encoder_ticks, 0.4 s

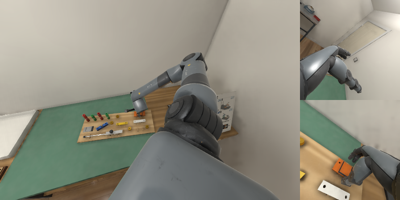R joints 34 88 -70 111 -149 59 -69, 428 -413 890, 0 1 -100, 64 -76 -1, 66, tips 17 5 124, 27 88 125, 6 88 125, -13 40 66. L joints -47 81 69 136 -122 33 -39, 486 277 1418, 74 -67 -2, -66 -74 11, 96, tips 17 13 122, 29 -106 123, 6 -107 125, -18 -107 121. Torso joints 793. Base. Head -57 48. Camera 93 -66 1547, 37 -56 -74, -83 -55 0
2430,3048,1247,3308,357,2720,1262,66,17,5,124,27,88,125,6,88,125,-13,40,66,1512,2965,2837,3600,661,2427,1601,96,17,13,122,29,-106,123,6,-107,125,-18,-107,121,793,0,0,2048,1404,2590

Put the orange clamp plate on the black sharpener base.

2416,3010,1239,3273,326,2713,1276,66,17,5,124,28,88,125,6,88,125,-13,40,66,1512,2964,2838,3600,662,2426,1601,96,17,13,122,29,-106,123,6,-107,125,-18,-107,121,793,0,0,2048,1405,2590
